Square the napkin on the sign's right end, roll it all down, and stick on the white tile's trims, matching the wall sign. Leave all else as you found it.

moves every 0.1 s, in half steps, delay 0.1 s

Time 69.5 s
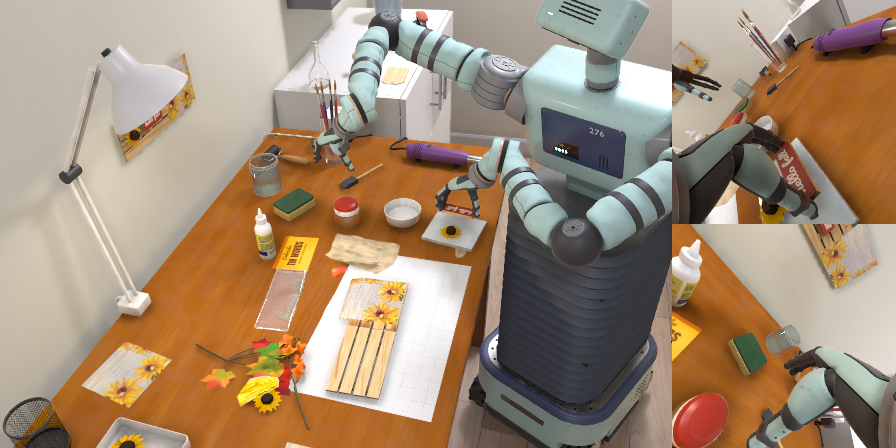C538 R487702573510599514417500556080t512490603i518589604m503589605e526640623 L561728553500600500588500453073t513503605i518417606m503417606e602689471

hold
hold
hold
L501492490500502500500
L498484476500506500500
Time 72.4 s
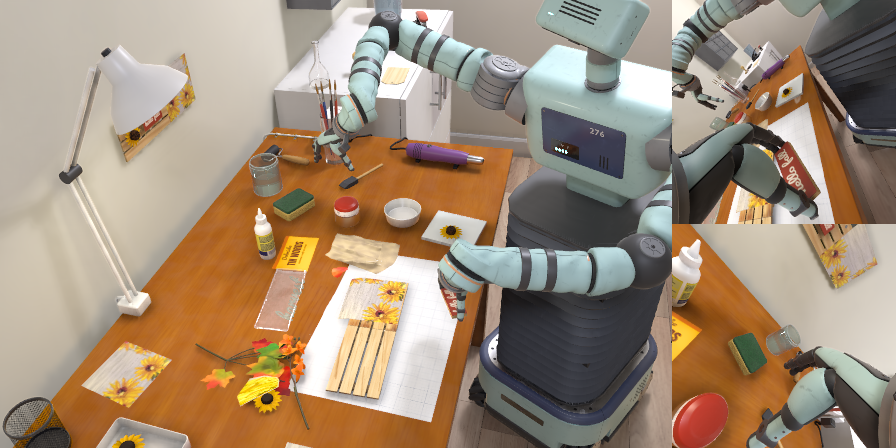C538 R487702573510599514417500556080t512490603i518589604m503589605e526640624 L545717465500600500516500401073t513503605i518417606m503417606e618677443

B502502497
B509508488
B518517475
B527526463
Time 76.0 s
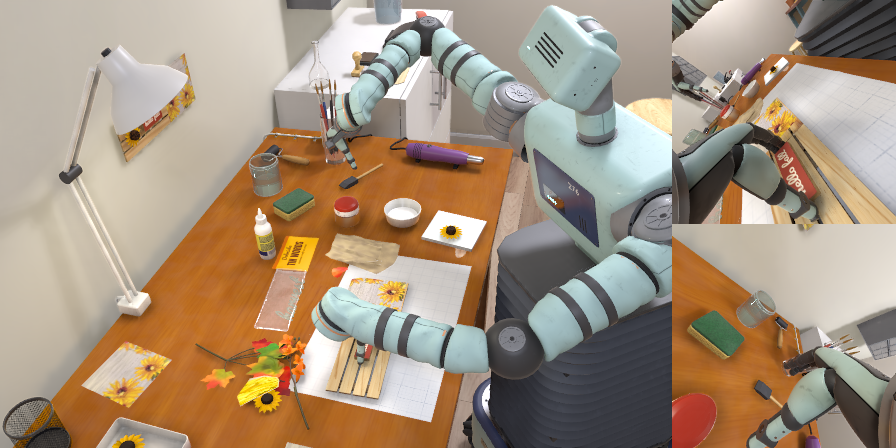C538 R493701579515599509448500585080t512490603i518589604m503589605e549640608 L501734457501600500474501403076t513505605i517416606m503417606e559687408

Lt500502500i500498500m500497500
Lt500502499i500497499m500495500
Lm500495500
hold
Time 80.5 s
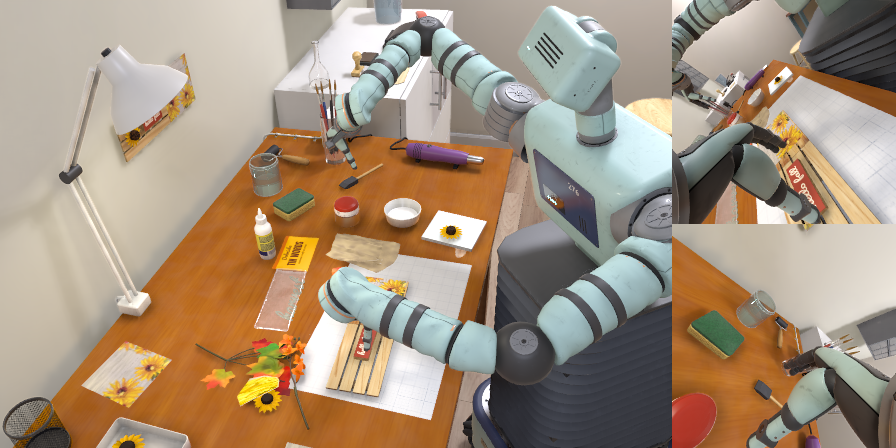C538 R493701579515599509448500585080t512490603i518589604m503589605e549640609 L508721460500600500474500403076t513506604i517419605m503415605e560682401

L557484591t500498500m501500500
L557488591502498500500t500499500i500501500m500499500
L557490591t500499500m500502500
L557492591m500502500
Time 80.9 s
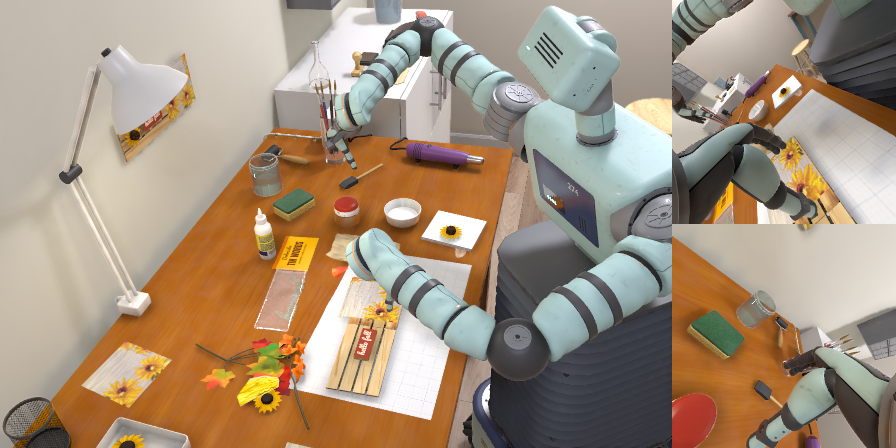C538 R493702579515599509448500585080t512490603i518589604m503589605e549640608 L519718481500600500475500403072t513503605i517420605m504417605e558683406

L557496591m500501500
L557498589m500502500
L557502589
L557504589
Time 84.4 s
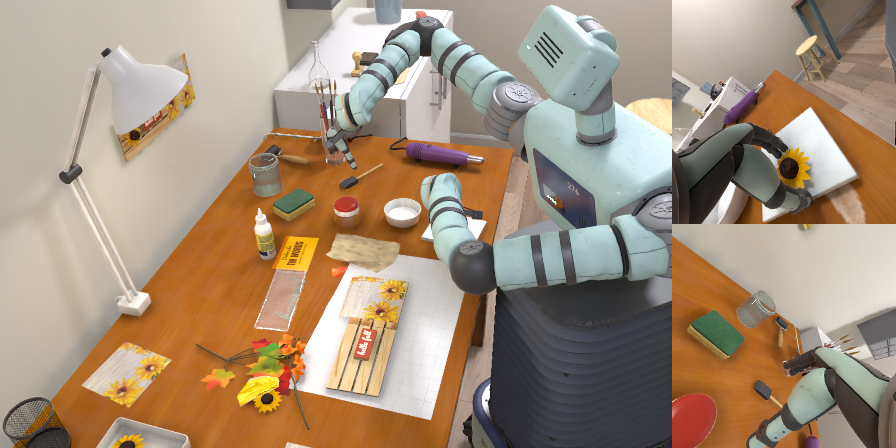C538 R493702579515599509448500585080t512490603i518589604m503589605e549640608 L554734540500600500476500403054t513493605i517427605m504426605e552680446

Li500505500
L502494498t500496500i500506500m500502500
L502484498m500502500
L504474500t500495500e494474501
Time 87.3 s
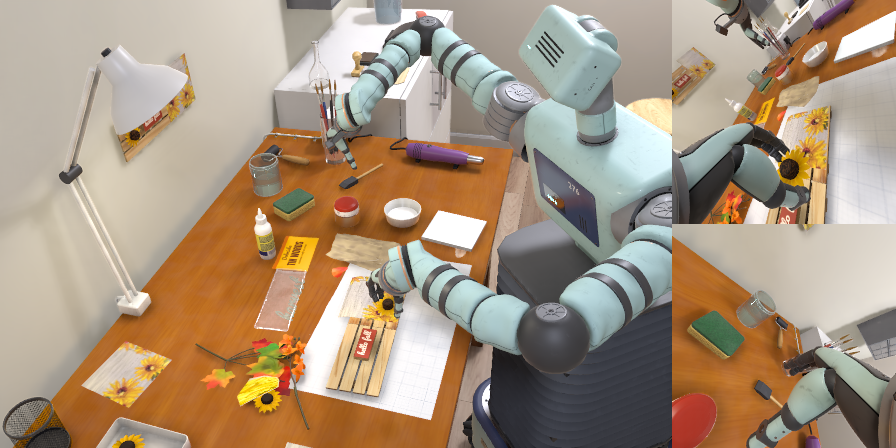C538 R493702579515599509448500585080t512490603i518589604m503589605e549640608 L510720463500600500557500418045t513490605i517432605m504433605e568662386

L451520410498470500500
L456522418498472500500
L459522428498476502500
L471516449500484502500t500498500i500502500m500501500
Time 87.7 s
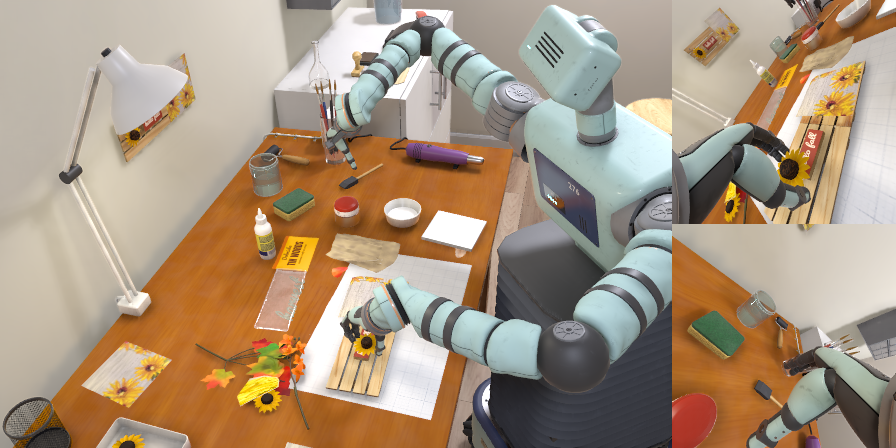C538 R493701579515599509448500585080t512490603i518589604m503589605e549640608 L499726444500600500573500432046t513490605i517432605m504432605e571665382

L485508467500490500500t500497500
L494502484
Lt500498500
Lt500499500
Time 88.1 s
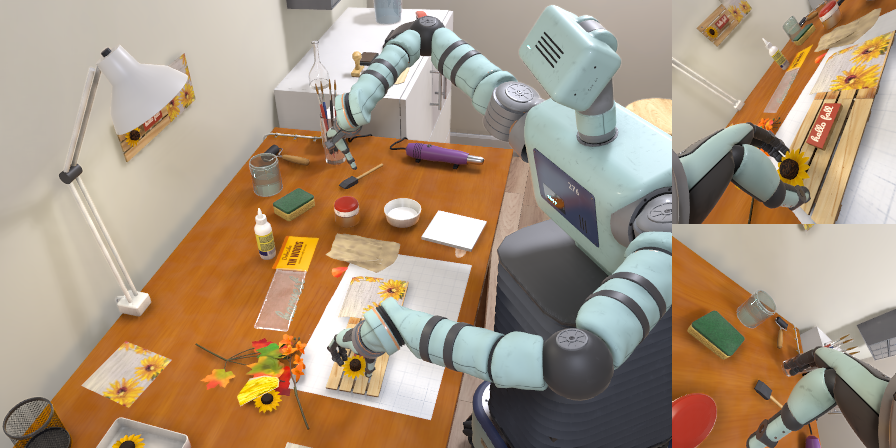C538 R493701579515599509448500585080t512490603i518589604m503589605e549640608 L496728437500600500578500437045t513490605i517432605m504433605e572666382

hold
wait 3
L502502500i500501500
L502510500
L504518500
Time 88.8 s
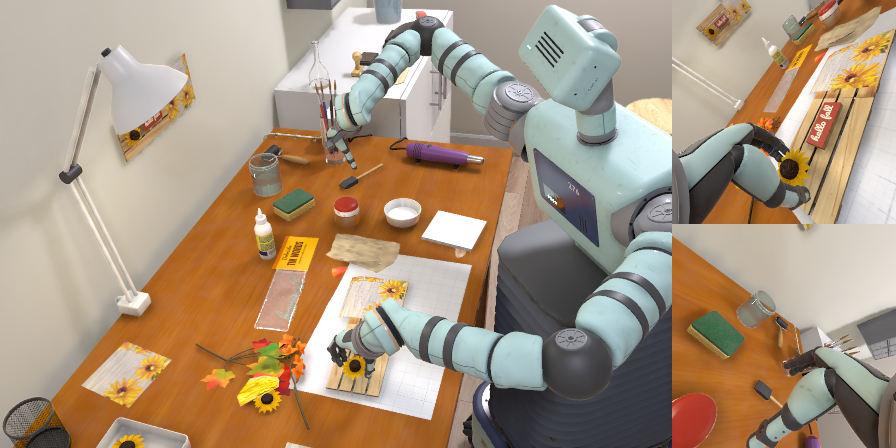C538 R493702579515599509448500585080t512490603i518589604m503589605e549640608 L496729438500600500578500437045t513490605i517432605m504433605e572667382

L504520502
L502516502
L502512500t500499500
Lt500499500i500501500
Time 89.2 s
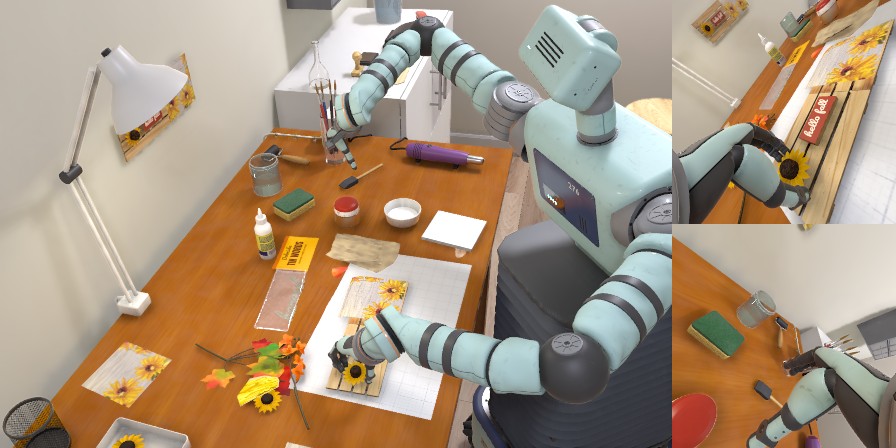C538 R493702579515599509448500585080t512490603i518589604m503589605e549640608 L496733438500600500577500437045t513490605i517432605m504433605e571669383

Lt500501500i500499500m500499500
Lt500502500i500498500m500498500
Lt500503500i500497500m500497500
Lt500503500i500497500m500497500
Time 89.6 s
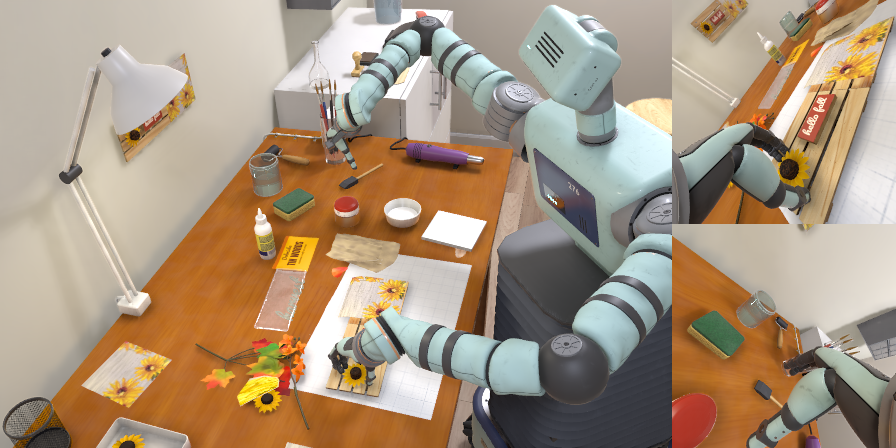C538 R493701579515599509448500585080t512490603i518589604m503589605e549640608 L496734438500600500577500437048t513492605i518430605m504431605e571669383

Lt500506500i500495500m500493500
Lt500509500i500491500m500490500
hold
hold
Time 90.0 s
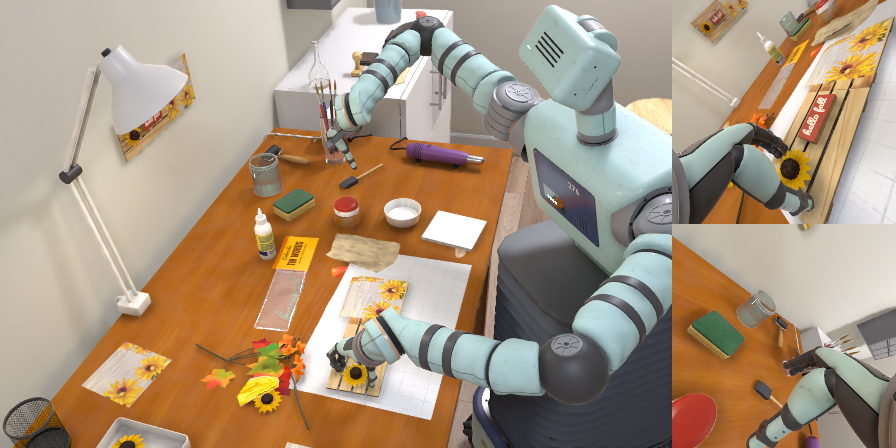C538 R493702579515599509448500585080t512490603i518589604m503589605e549640608 L496734438500600500577500437065t513500605i518422606m504422605e571669383

hold
L504486500
L504474500
L502470500e498480500
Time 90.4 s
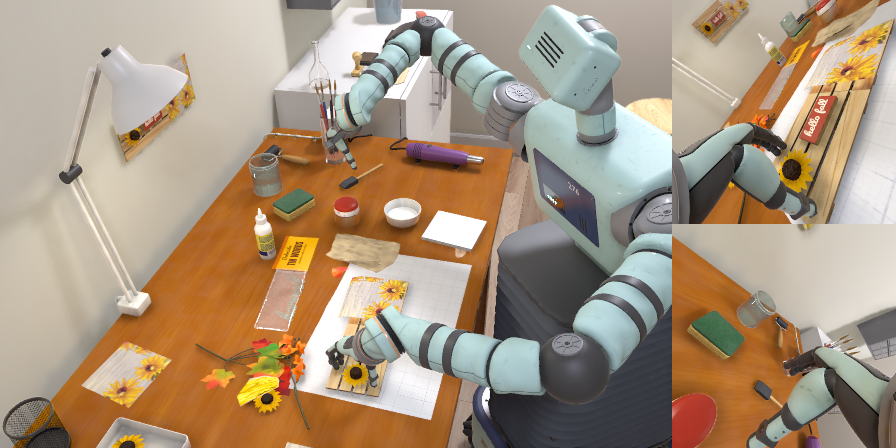C538 R493702579515599509448500585080t512490603i518589604m503589605e549640608 L496731438500600500578500437068t513501605i518420605m504421605e572668382

L502472500
L502482500
L504492500
hold
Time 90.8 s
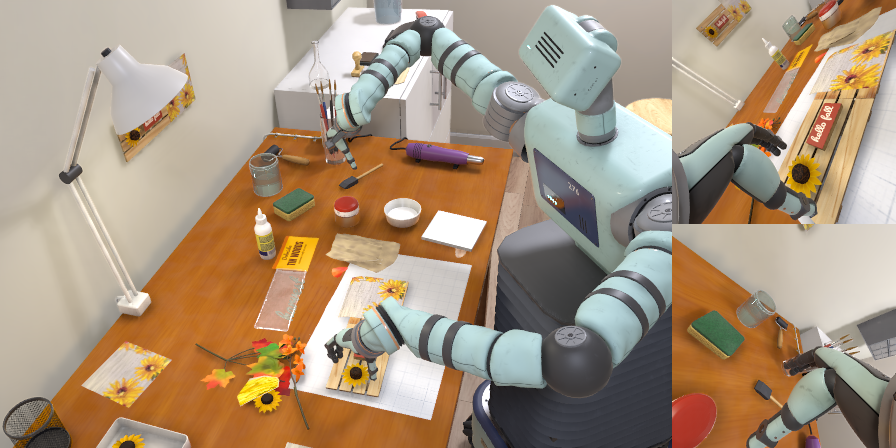C538 R493702579515599509448500585080t512490603i518589604m503589605e549640608 L496728438500600500577500437068t513502605i518420605m504421605e572665382

hold
L511496491
L525496484
L538496474
L545498467
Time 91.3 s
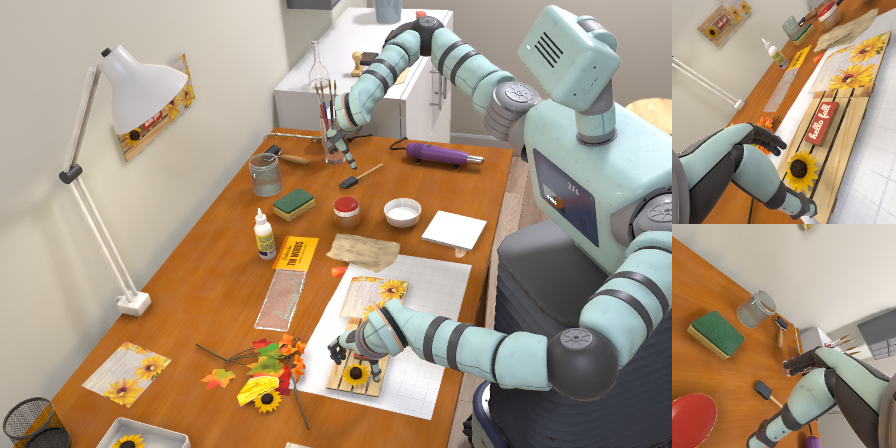C538 R493702579515599509448500585080t512490603i518589604m503589605e549640608 L499728435500600500578500437068t513502605i518420605m504421605e576664378

L532506479
L513512493
L504510498
L502506500
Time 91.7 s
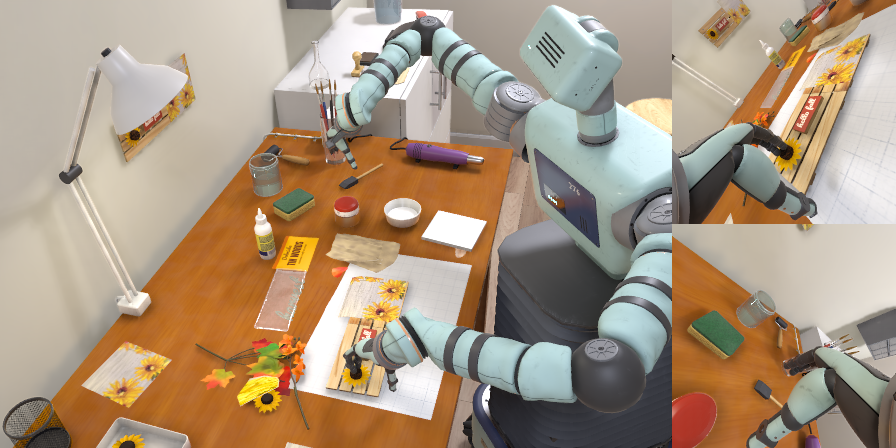C538 R493701579514599509448500585080t512490603i518589604m503589605e549640608 L504729432500600500578500437068t513502605i518420605m504421605e579665376

hold
hold
Lm500499501
L502502500
L504492500
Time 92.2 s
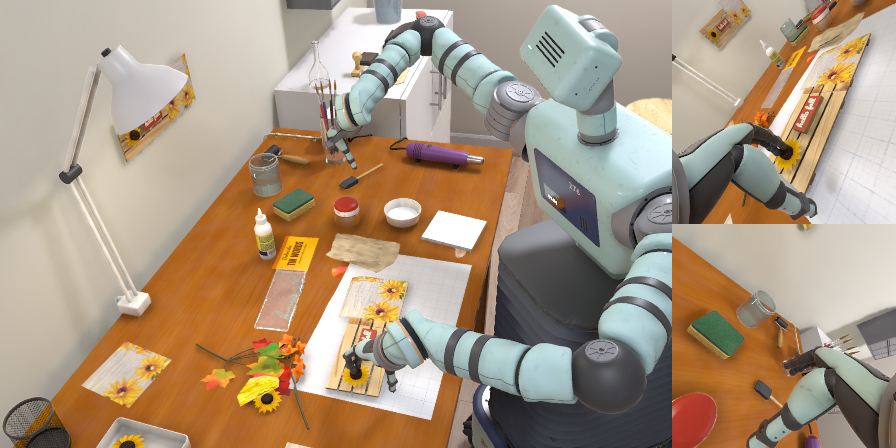C538 R493701579515599509448500585080t512490603i518589604m503589605e549640608 L504729432499600501578501437068t513502605i518420605m504421605e579665376

L506474497m500498501
L513444491m500499500
L523422484t500503500i500496500m500497500
L534418475t500508499i500493500m500492500
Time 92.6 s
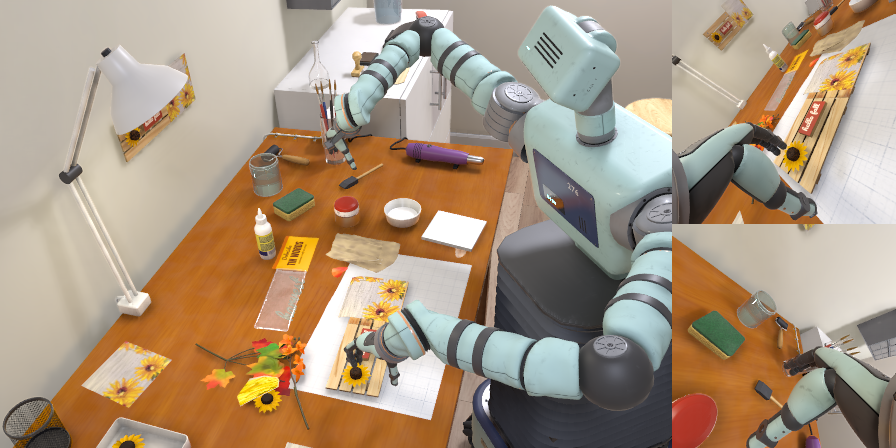C538 R493702579515599509448500585080t512490603i518589604m503589605e549640608 L506719430500600500578500437070t513502605i518419605m504419606e583659373

L539424470t500508499i500492499m500491500
L532444475t500506499i500495499
L519464484
L509482493
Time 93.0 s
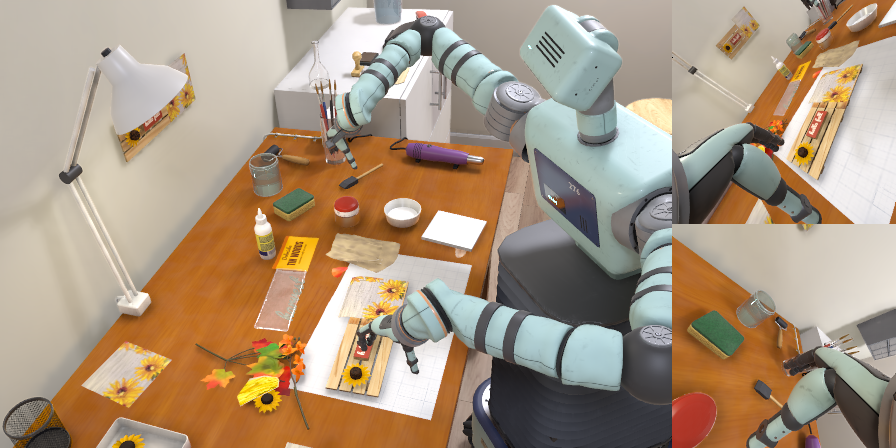C538 R493701579515599509448500585080t512490603i518589604m503589605e549640608 L513707425500600500578500437081t513510603i518411604m503410606e590652369

hold
hold
hold
hold
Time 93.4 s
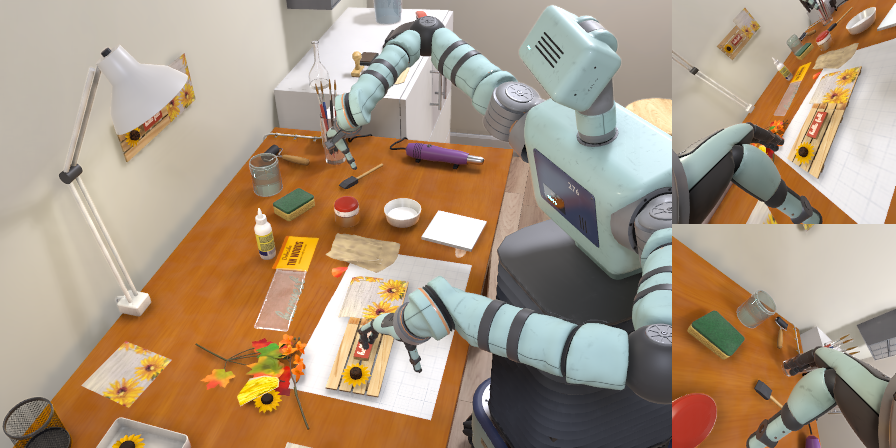C538 R493701579515599509448500585080t512490603i518589604m503589605e549640608 L513706425500600500577500437081t513511603i518411604m503410606e591652369

hold
hold
hold
hold
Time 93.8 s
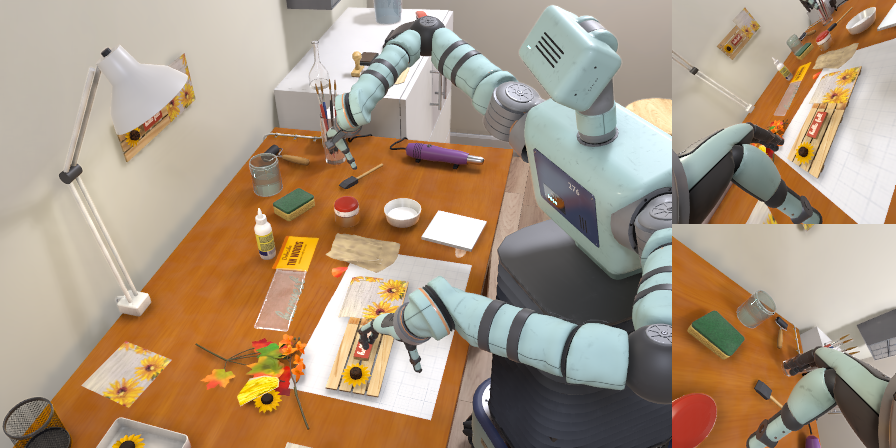C538 R493701579515599509448500585080t512490603i518589604m503589605e549640608 L513706425500600500577500437081t513511603i518411604m503410606e591652369

hold
hold
hold
hold
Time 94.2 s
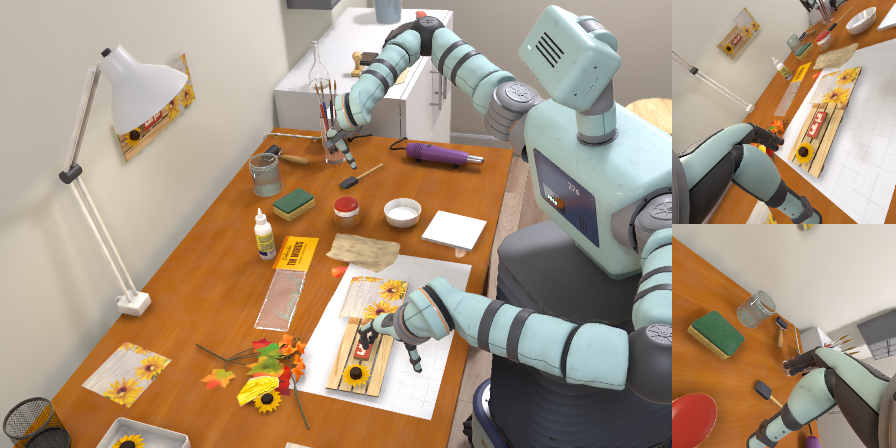C538 R493701579515599509448500585080t512490603i518589604m503589605e549640608 L513706425500600500577500437081t513511603i518411604m503410606e591652369

done
